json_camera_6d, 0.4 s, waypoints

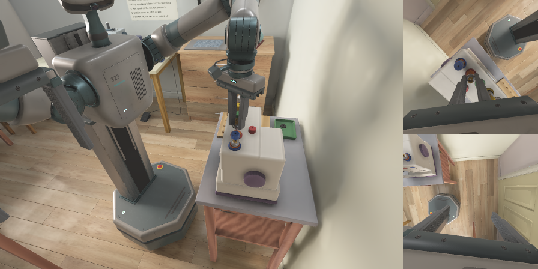R -233 56 297, 7 75 66, -44 62 -66, 128. L 111 -37 626, 7 75 66, -69 -44 57, 24. Base. Camera 693, -7 -75 -66
{"right": {"position": [-0.233, 0.056, 0.297], "rotation": [0.898, 0.244, -0.367, -0.435, 0.617, -0.656], "gripper": 0.128}, "left": {"position": [0.111, -0.037, 0.626], "rotation": [-0.721, 0.494, -0.486, -0.690, -0.444, 0.573], "gripper": 0.024}, "base": [0.000, 0.000, 0.000]}

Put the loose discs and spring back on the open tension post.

{"right": {"position": [-0.233, 0.056, 0.297], "rotation": [0.898, 0.243, -0.367, -0.435, 0.617, -0.656], "gripper": 0.128}, "left": {"position": [0.112, -0.030, 0.632], "rotation": [-0.721, 0.493, -0.487, -0.689, -0.442, 0.574], "gripper": 0.021}, "base": [0.000, 0.000, 0.000]}
